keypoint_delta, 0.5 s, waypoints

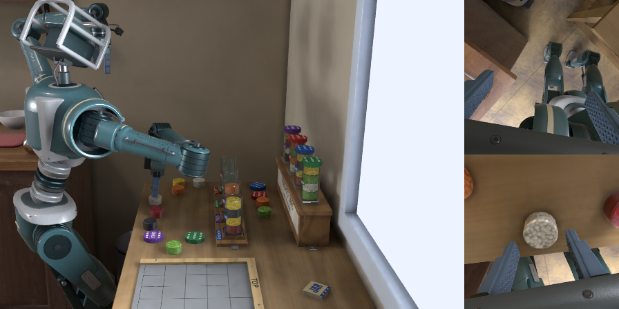R -252 710 1788, -12 99 -1, 14 1 -99, 56. L -487 347 2110, 0 100 0, 52 0 -85, 110. Base. Camera 761, 1 31 95, 100 -2 0

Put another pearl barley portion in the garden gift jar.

R503522502499499499500499499 B500500500
